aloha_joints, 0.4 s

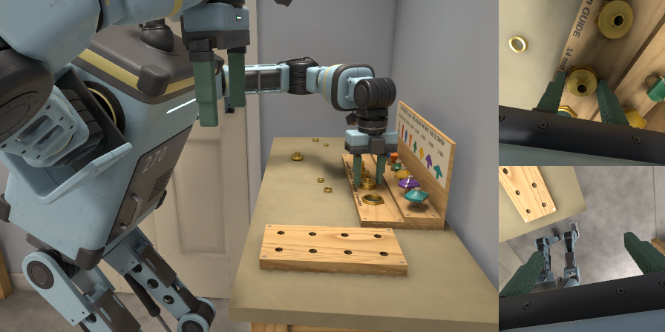R joints 152 59 -80 119 -54 113 -111, 349 -275 301, 1 -1 -100, 0 -100 1, 110. L joints 118 34 -91 90 90 -89 166, 555 173 38, 0 0 -100, 94 33 0, 44. Torso joints 387. Base. Camera 509 -751 396, -25 91 -33, 97 25 -4
[2.059, 0.589, -1.595, 1.573, 1.567, -1.546, 2.890, 0.40, 2.656, 1.032, -1.399, 2.079, -0.941, 1.981, -1.935, 1.00, 0.387, 0.000, 0.000, 0.000]

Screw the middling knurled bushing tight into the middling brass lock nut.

[2.059, 0.589, -1.594, 1.573, 1.567, -1.547, 2.868, 0.29, 2.656, 1.032, -1.399, 2.079, -0.941, 1.981, -1.935, 1.00, 0.387, 0.000, 0.000, 0.000]
